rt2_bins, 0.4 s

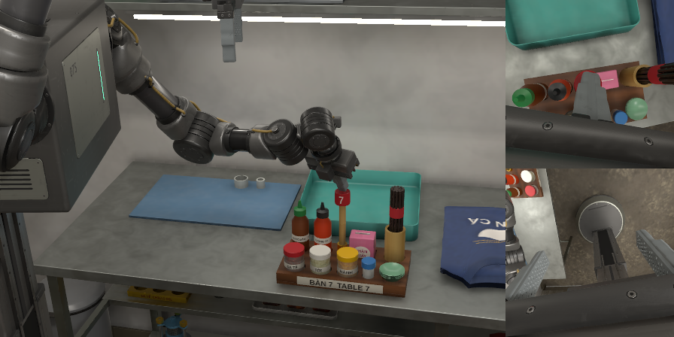R 385 33 657, 0 0 -100, 0 -100 0, 110. L 582 394 209, 27 43 -86, 85 -53 1, 0. Base. Camera 531 -1203 1004, -9 90 -42, 100 8 -5

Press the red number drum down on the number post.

0 128 128 128 128 128 128 0 128 128 133 128 128 128 255 128 128 128
